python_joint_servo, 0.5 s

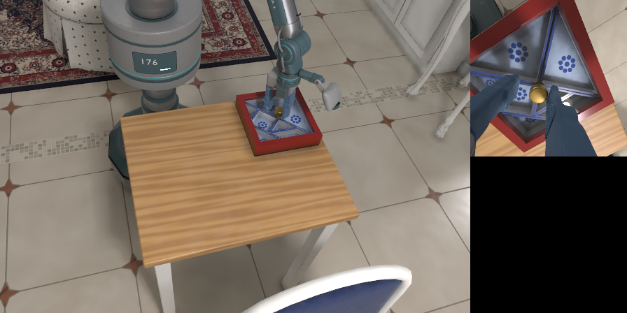R joints -44 43 106 2 25 82, 432 395 71, 7 9 -99, 64 76 11, 46. Torso joints 183. Base. Camera 1236 44 1007, -56 15 -81, 13 99 9
arm.servo_j([-0.771, 0.749, 1.849, 0.034, 0.431, 1.434])
arm.gripper.move(0.046)
torso.move(0.183)
base.move(0.000, 0.000, 0.000)

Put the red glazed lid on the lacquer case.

arm.servo_j([-0.773, 0.610, 1.892, 0.013, 0.558, 1.456])
